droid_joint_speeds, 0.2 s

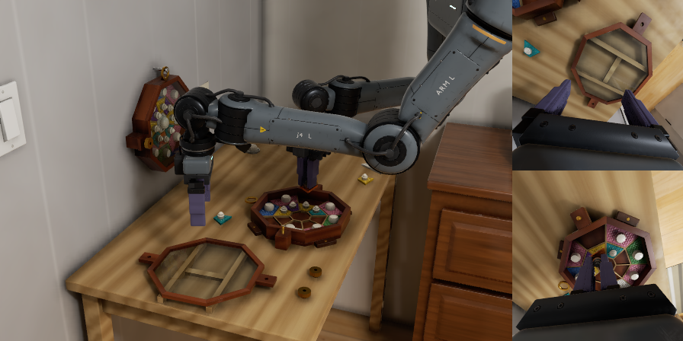R joints -13 7 -23 111 7 -97 -37, 326 -135 83, 0 0 -100, -82 58 0, 15. L joints 24 -6 -13 74 0 -99 15, 556 109 138, 0 0 -100, 0 100 0, 94. Torso joints 633. Base. Camera 423 1199 719, 2 -91 -42, -100 -2 0

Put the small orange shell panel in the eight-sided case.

[0.10, 0.11, -0.56, -0.11, -0.23, 0.07, 0.03, 1.00, 0.00, 0.00, 0.00, 0.00, 0.00, 0.00, 0.00, 0.00, 0.000, 0.000, 0.000, 0.00]
